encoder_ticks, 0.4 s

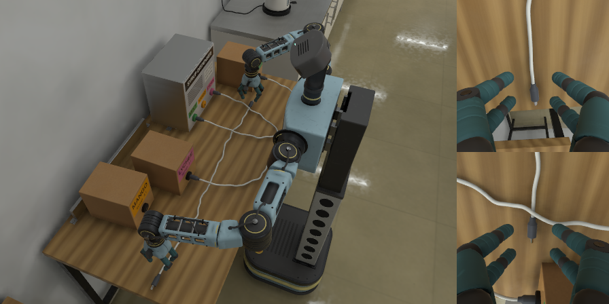R joints 99 79 -107 129 85 -85 47, 369 -299 928, 0 -5 -100, 100 6 0, 47, tips 19 -31 131, 19 32 131, -19 31 131, -19 -31 131. L joints 100 96 -104 85 88 -85 -17, 365 602 931, 0 3 -100, -99 11 0, 47, tips 19 31 131, 19 -32 131, -19 -31 131, -19 31 131. Torso joints 696. Base. Camera -49 1010 2118, 24 -60 -76, -93 -38 0
3175,2947,834,3511,3011,1082,2577,47,19,-31,131,19,32,131,-19,31,131,-19,-31,131,3184,3141,862,3020,3045,1083,1860,47,19,31,131,19,-32,131,-19,-31,131,-19,31,131,696,0,0,2048

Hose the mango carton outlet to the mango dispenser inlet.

3169,2929,837,3507,3012,1085,2630,47,19,-32,131,19,32,131,-19,32,131,-19,-31,131,3166,3105,860,2904,3060,1100,1847,46,19,32,131,19,-32,131,-19,-31,131,-19,32,131,696,0,0,2048
